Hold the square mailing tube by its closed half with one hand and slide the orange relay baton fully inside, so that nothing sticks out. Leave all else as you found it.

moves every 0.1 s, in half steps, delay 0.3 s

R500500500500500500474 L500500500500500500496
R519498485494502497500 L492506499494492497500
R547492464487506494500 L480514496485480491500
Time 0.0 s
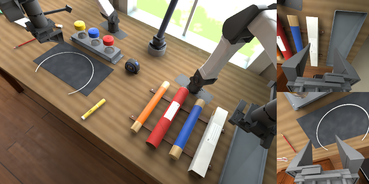C557 R413637406502600499572498431075 L605629307500600499573499432075

R584488440482506489500 L461528503480474488500
R622484418480502484500 L441540514478474488500
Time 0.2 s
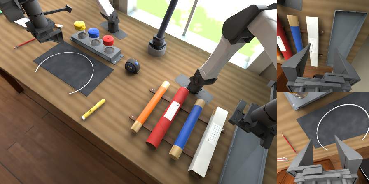C557 R413637406502600499572498431060 L605629307500600499573499432071

R645478406477500484500 L441542514477478490500
R652474401475500483500 L454544508
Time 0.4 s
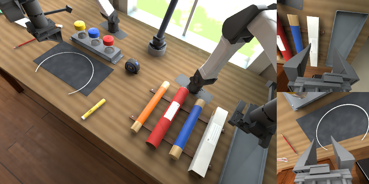C557 R415637405503600499572497430049 L604631308500600499575499434071

R650478401477502482500 L473538501487484494500
R642482397477502482500 L489532494
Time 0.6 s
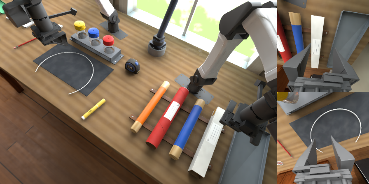C557 R423637399507600497572493431049 L598634310502600496578496437071

R643486391477502480500 L497520491
R646488388477502480500
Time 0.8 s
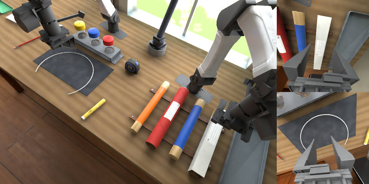C557 R434636393511599493574487434049 L594637313503600494579494439071

R647490384477500480500
R645492382478500478500
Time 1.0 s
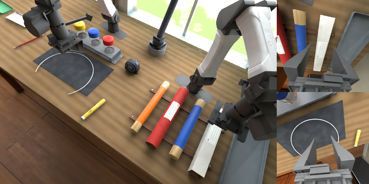C557 R445636387515598490574483436049 L593640313503600494581494441071

R646502386480500476500
R647508392484500477500
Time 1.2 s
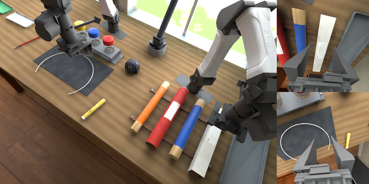C557 R455635381519597487575477438049 L593641313504600494582493442071

R648508398484500477500
R650504399484498477500
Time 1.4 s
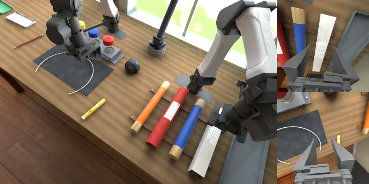C557 R466634373523596482575471441049 L593641312504600493582493443071

R650502401484498475500
R649500403482498474500
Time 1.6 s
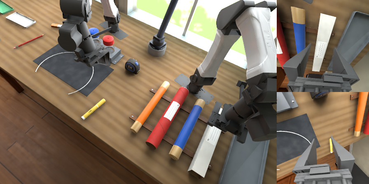C557 R476634368527594480575466443049 L593641312504600493582493443071

R647504402482496476500
R647512406482496476500
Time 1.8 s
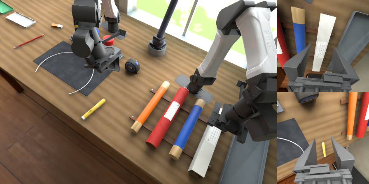C557 R487635362532592478575462446049 L593641312504600493582493443071

R632526410485496483500
R606544419488500490500
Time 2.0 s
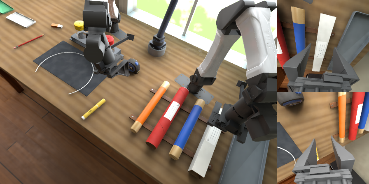C557 R497635356536590475574456449049 L593641312504600493582493443071

R576564436494502497500
R546580457502504500500
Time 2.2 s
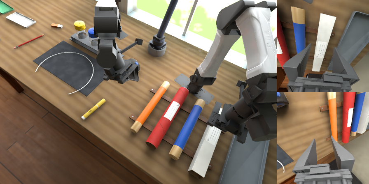C557 R507635350540587472573451452049 L593641312504600493582493443071

R525580474506504503500
R514570480
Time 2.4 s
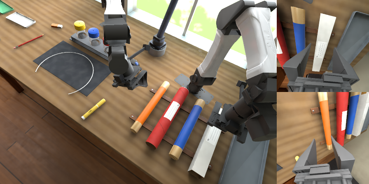C557 R515637345543585471572448455049 L593641312504600493582493443071

R509550483501504504500
hold
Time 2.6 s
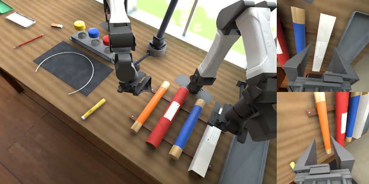C557 R518641344543585471572448455049 L593641312504600493582493443071

hold
hold
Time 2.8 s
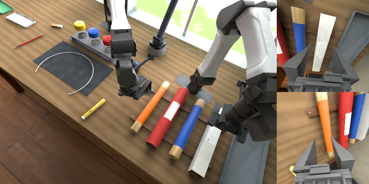C557 R519646343543586473572450453049 L593641312504600493582493443071

R509532494 L501502494
R520524479499502496500 L496520487494500499500
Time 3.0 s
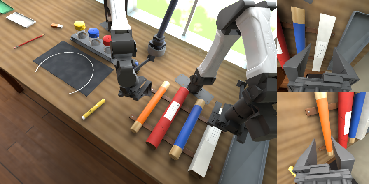C557 R519646342542586472572449453049 L593641312504600493582493443071

R535518466496502487500 L492542478493500503500
R542522459495502485500 L487566479495500505500
R546524457493502484500 L485584483497500508500
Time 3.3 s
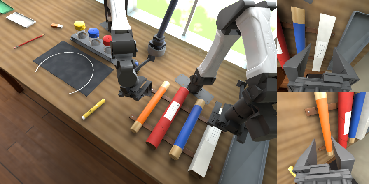C557 R519646342542586472572449453049 L593641312504600493582493443071

R541532465494502489500 L484590489501500508500
R534540469495502495500 L483584493499500508494
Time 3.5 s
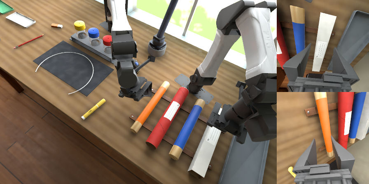C557 R520647342543586472572449453049 L593642312504600492582492443071

R530544471496502499500 L485570491497500506500
R527546472496504501494 L487558492497500506494
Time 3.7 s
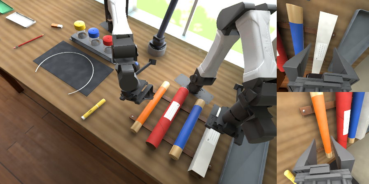C557 R522648339545584470570446453049 L592646312503600492582493443071

R525544474 L489546492
R522540478495502503494 L489536492499498504494
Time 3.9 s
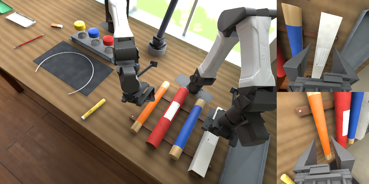C557 R524650338546584470569445453049 L592653313502600495582495442065

R518536479
R514534480498502502494 L489520496499498504494
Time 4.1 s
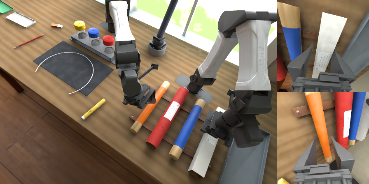C557 R525652337546584470569445453043 L592656313502600495582495442059

hold
R509522481498502502494 L487516502501500506494
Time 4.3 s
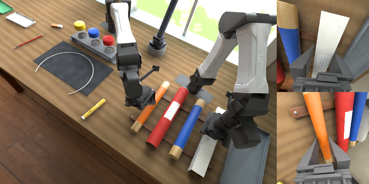C557 R526654336545584469569445453037 L592659313502600494582495442053

hold
R509522481496502499494 L485516505503500507494
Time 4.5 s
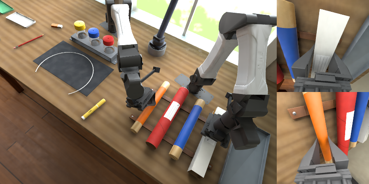C557 R527655336545584469570446453031 L592659312503600494582494443047

hold
hold
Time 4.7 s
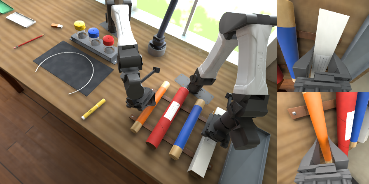C557 R527655336545584470570446453031 L592659311503600493582494443044

R510526490498502502511
R509530494502502502500
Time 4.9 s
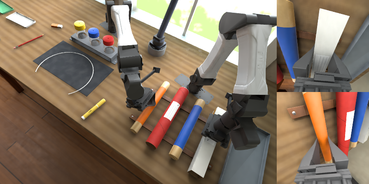C557 R527655336545584470570446453031 L592659311503600493582494443044

R509536497
R506544499506502503500
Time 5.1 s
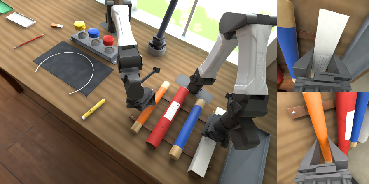C557 R527655336545584470570446453031 L592659311503600493582494443044

R506546499
R506548499
